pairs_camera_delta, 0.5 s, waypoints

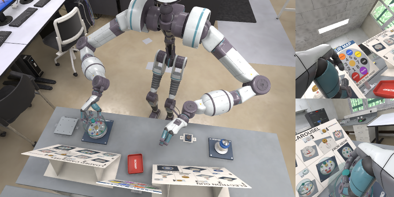R -336 149 1106, 28 95 10, -93 30 -20, 7, tips 24 37 133, 28 74 135, 8 56 78. L 82 250 965, -42 89 16, 39 2 92, 14, tips 24 -34 133, 26 -83 136, 9 -54 93. Camera 1104, -2 -59 -81

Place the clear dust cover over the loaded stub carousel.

R: position x=+0 y=+24 z=+31 rotation rx=+2.2 ry=+1.2 rz=-1.0 grip=-7 thumb thumb_x=+2 thumb_y=+13 thumb_z=-5 index index_x=+2 index_y=-13 index_z=-7 middle middle_x=+0 middle_y=+0 middle_z=+0 | L: position x=+0 y=+0 z=+0 grip=+1 thumb thumb_x=+0 thumb_y=+1 thumb_z=+0 index index_x=+0 index_y=+0 index_z=+0 middle middle_x=+0 middle_y=+0 middle_z=+0
